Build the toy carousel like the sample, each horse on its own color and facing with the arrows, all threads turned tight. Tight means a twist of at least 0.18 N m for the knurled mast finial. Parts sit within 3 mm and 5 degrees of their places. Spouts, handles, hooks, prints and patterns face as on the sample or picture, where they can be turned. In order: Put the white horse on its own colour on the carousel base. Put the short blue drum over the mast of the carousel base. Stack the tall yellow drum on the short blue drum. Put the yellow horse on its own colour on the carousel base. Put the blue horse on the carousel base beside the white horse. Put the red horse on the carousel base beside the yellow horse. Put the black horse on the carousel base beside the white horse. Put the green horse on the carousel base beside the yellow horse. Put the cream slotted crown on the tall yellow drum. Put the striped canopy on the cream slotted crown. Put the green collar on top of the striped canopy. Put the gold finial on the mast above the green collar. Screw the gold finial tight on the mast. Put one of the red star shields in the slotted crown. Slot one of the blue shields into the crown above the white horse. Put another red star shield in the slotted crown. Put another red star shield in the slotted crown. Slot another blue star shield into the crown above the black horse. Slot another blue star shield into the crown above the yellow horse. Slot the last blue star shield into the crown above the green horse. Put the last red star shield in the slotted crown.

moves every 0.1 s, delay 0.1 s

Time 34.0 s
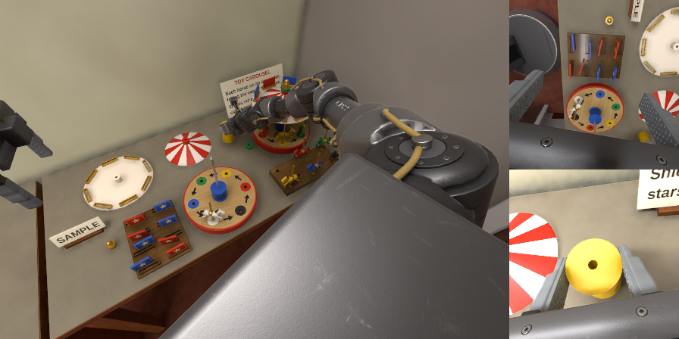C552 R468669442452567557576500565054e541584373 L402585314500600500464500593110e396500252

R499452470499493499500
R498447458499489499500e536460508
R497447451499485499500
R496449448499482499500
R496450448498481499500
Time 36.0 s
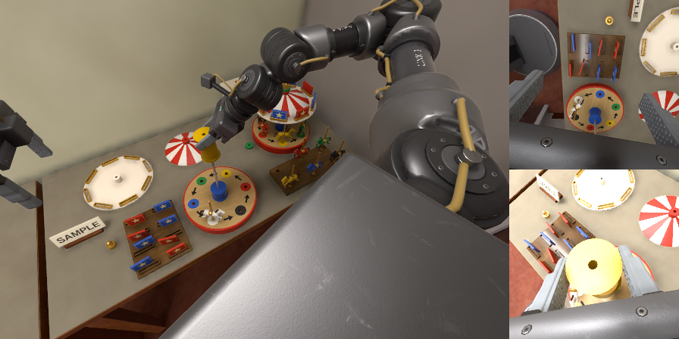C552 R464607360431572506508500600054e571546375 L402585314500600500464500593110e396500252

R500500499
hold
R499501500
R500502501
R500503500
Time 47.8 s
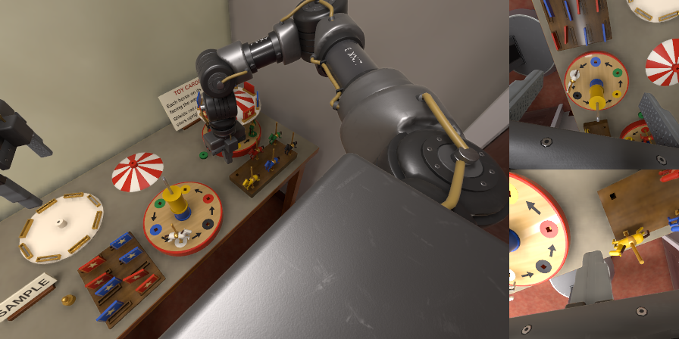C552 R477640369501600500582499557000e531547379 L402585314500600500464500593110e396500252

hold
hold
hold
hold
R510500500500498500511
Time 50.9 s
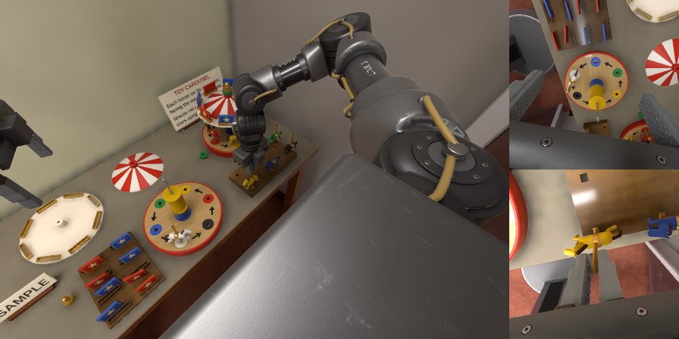C552 R497655370501600500569500573006e549556380 L402585314500600500464500593110e396500252

hold
R499494499
R499484499e503489500
R495473499e502481501
R488466498500501501500
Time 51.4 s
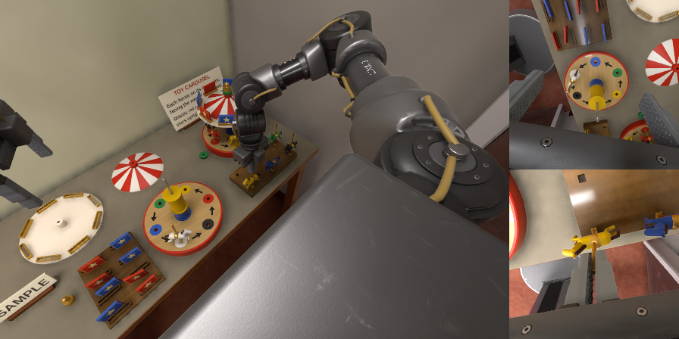C552 R497654370501600500569499573005e549555379 L402586314500600500464500593110e396500252

R473468496500506501500
R454474497500513501500
R440486497500519500500
R433493497500523500500
R432496496500525500500e434492490
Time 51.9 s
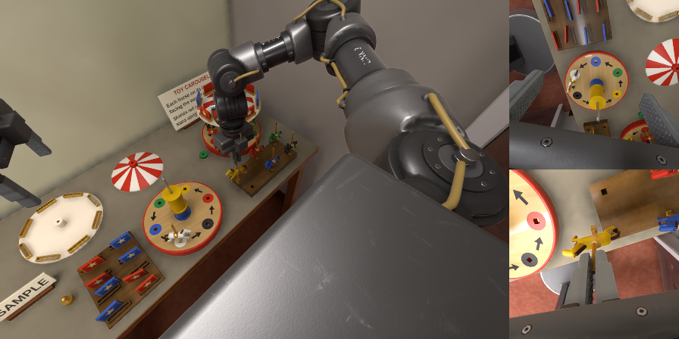C552 R482640369500600500579500562005e535547380 L402584314499600500464500593110e396500252

R433497496500526500500e435492486
R433498496501525501500e437497482
R434501495501524501500
R440504496501520501500
R452511497500513500500
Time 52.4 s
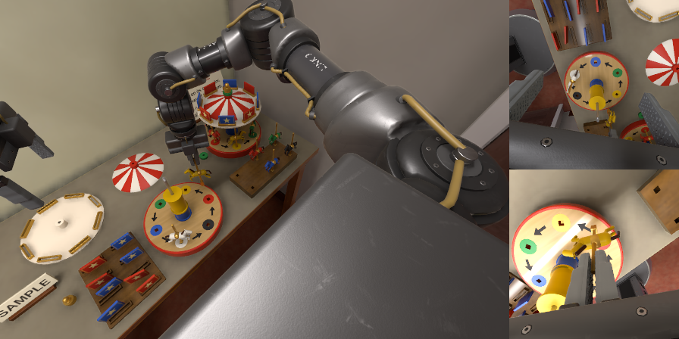C552 R449641367500600500597500524005e505548372 L402586314500600500464500593110e396501253

R469514499500506500500
R485514500
R497510500
hold
hold
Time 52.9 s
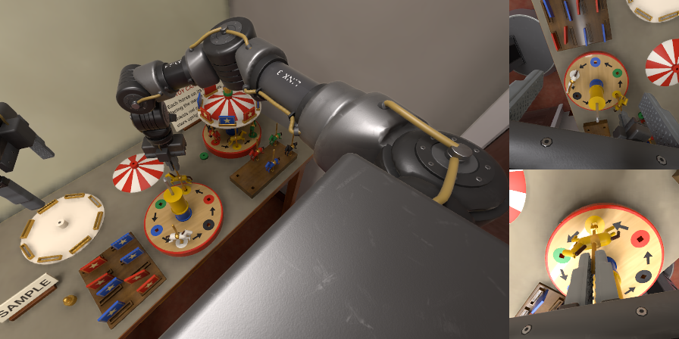C552 R435647366500600500599500512005e491554364 L402587314500600500464500593110e396501253

hold
hold
R500500500
R501501500500501500500
R501502500
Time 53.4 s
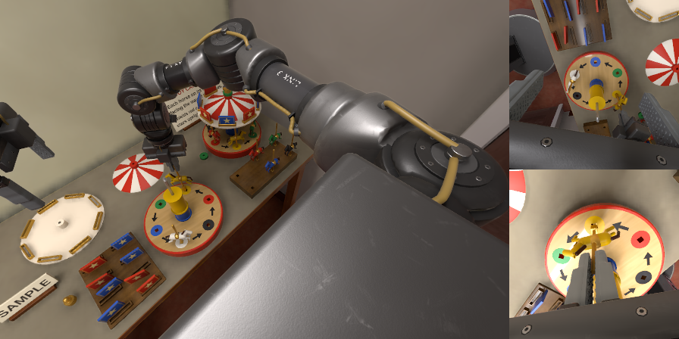C552 R435647366500600500599500512005e491554365 L402587314500600500464500593110e396501253

R500504500
R500505500
R500506500
R499505500
R499505500
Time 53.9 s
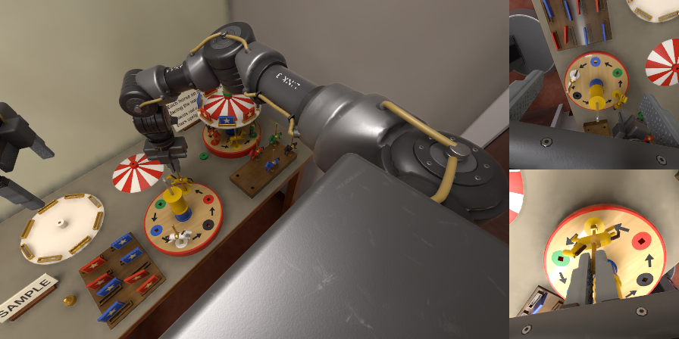C552 R435650366500600500599500511005e491556364 L402587314500600500464500593110e396501253

R499505499
R499505499
R499505499
R499505500500500501500
hold
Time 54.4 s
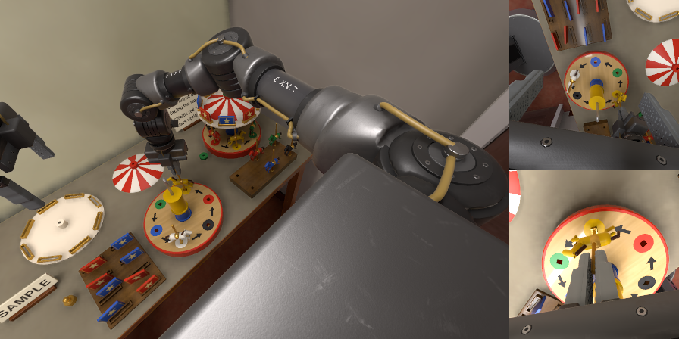C552 R435653366501600500599499511005e489558363 L402587314500600500464500593110e395501253

hold
hold
R499500499500500501527 L489500494500498500500
R499498499 L476500488500495500500
R499489499 L458500479500488500500
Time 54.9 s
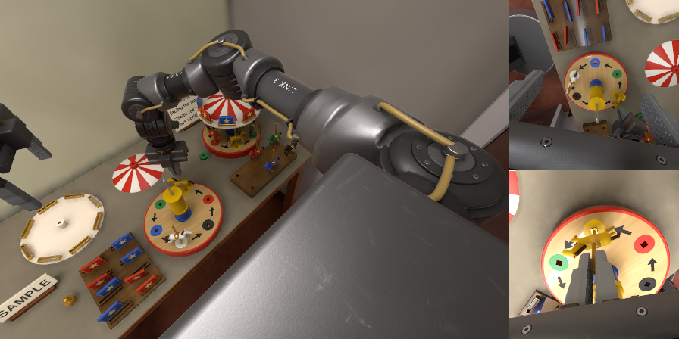C552 R435654366500600500599500511005e489558363 L399586313499600500463500593110e395501252

R501478500 L447500473500481500500
R507470502 L440500470500476500500
R517468505500498500500e519471512 L442500470500477500500
R536476511500494500500e533470518 L454499476500483500500
R554486516500489500500 L467499483500490500500
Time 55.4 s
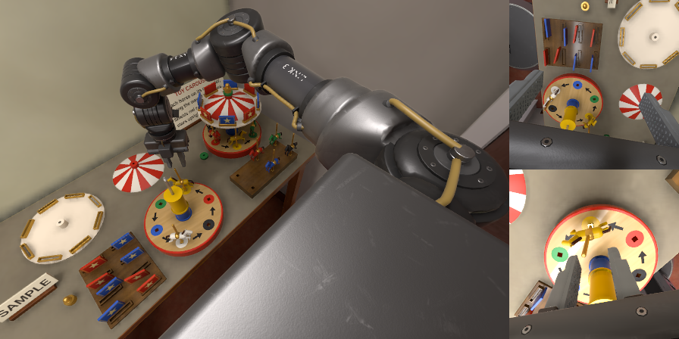C552 R439642368500600500599500513032e494551367 L374586300500600500435500576110e384502241

R566496519500485500500 L483499492
R568501520500482500500 L495500498
R566502520499481499500
R565503519499481499500
R565503518500481499500
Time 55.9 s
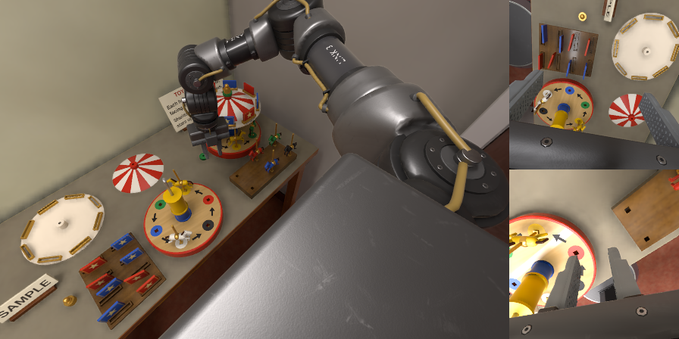C552 R469641376500600500592500539032e520545377 L367587297500600500431500572110e379504236

R565502518500481500500
R565502518500481500500
R565504519500482500500
R565508519500484500500
R560512517500487500500
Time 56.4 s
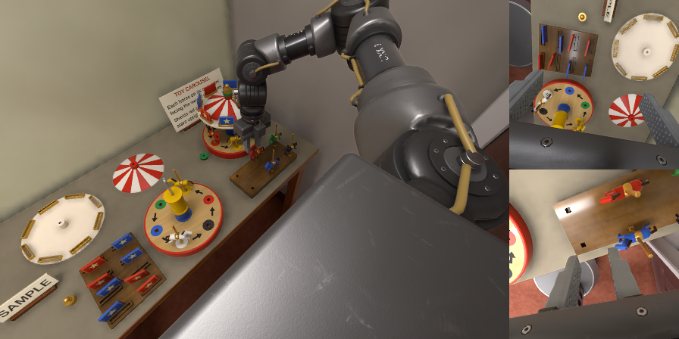C552 R501643386500600500575500566032e551544379 L367587297500600500431500572110e380504236

R544522512
R523529507500497499500
R508529503
R501521501
R499513500
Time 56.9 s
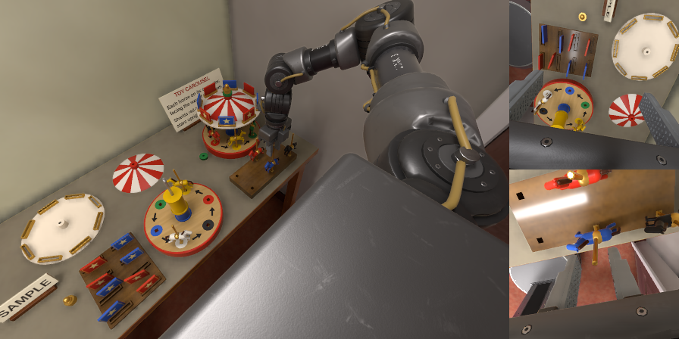C552 R516654390500600499569500573032e565550377 L367587297500600500431500572110e380504236

R500508499
hold
hold
hold
hold
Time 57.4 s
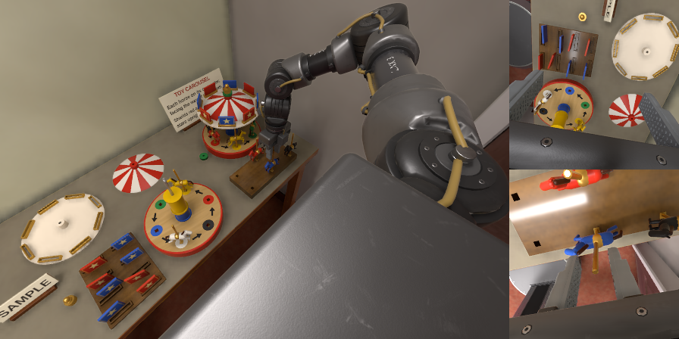C552 R516657390500600500569500573032e564552378 L367587297500600500431500572110e380504236

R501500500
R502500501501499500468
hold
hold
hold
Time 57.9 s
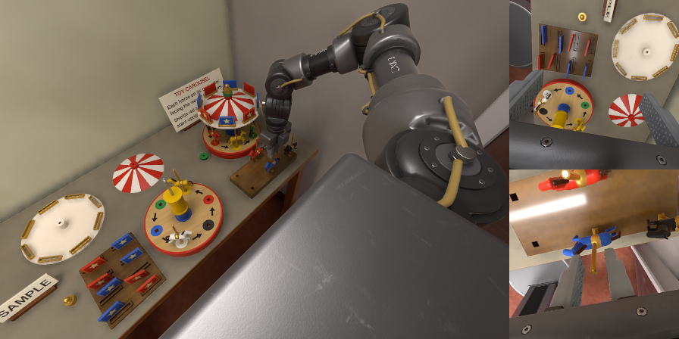C552 R517657391500600500568500573025e564552377 L367587297500600500431500572110e380504236

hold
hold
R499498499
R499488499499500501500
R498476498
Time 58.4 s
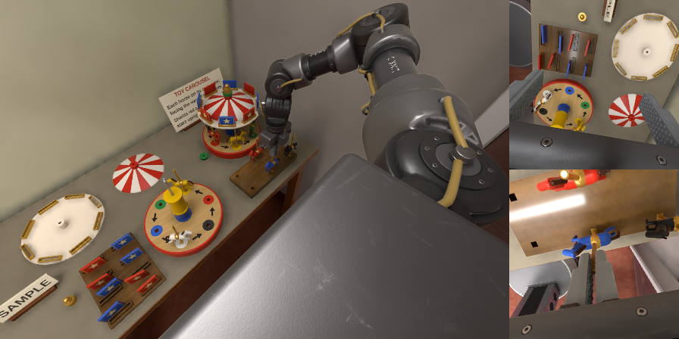C552 R517657391501600501568499573005e564552377 L367587297500600500431500572110e380504236

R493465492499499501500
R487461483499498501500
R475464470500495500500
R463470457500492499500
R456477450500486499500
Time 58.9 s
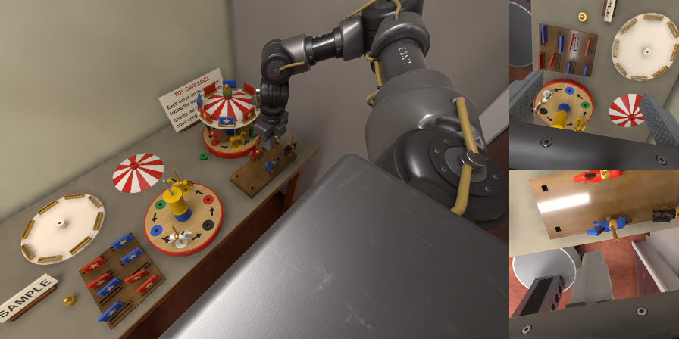C552 R510641383499600500565500576000e565546377 L367587297500600500431500572110e379504236

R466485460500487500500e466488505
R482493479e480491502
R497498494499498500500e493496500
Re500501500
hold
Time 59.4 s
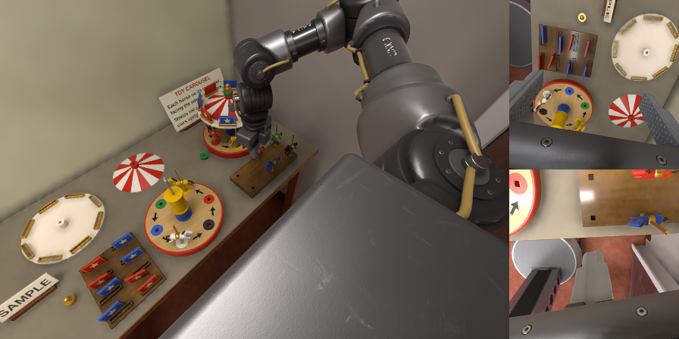C552 R499635370500600500554500584000e554541379 L367587297500600500431500572110e380504237

hold
hold
R505501507500501500510
R514504515500502500527
R525508527500506500500
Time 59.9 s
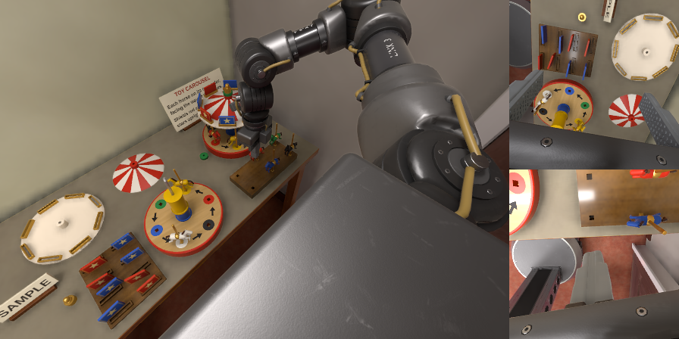C552 R501635372500600500555500584000e555541379 L367587297500600500431500572110e381504237

R531511535500509500532
R534515539500511500500
R532518537500511500500
R523519527501508500500
R514518516501504500500
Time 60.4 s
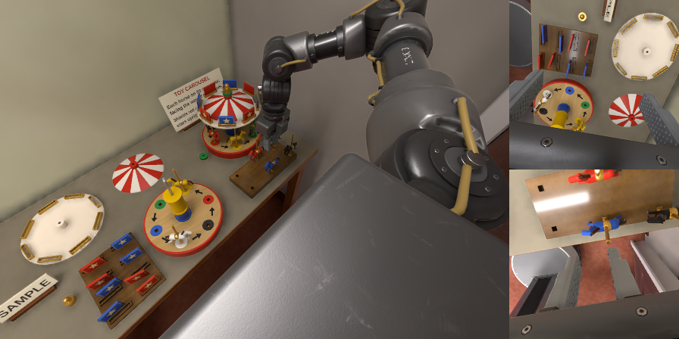C552 R515642388500600499567501574032e567546377 L367587297500600500431500572110e380504236

R505512507
hold
R500500500
hold
R500499499500501500500
